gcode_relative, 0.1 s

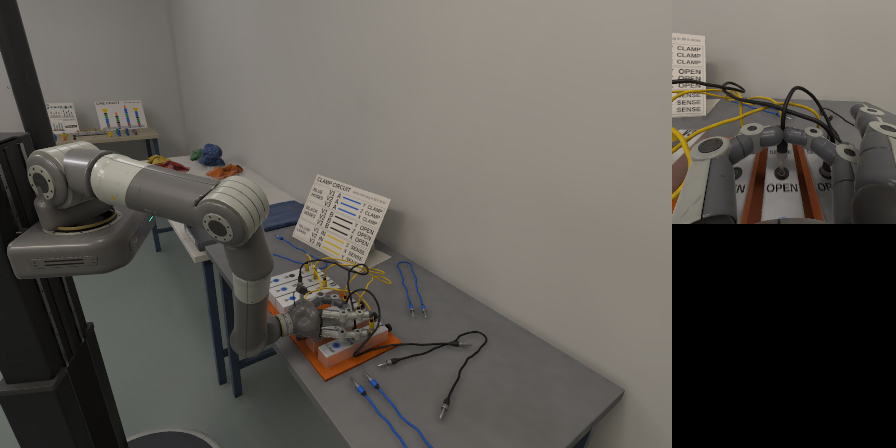R 659 21 972, 94 35 -3, 35 -94 1, 0, tips 0 -13 158, 30 95 176, 0 9 161, -30 95 176. Base. Camera 465 -843 1619, 17 90 -41, 99 -17 3

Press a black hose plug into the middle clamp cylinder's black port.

G91 G1 X-2.2 Y-1.3 Z0.2 A0.0 B0.0 C0.0 S0.1
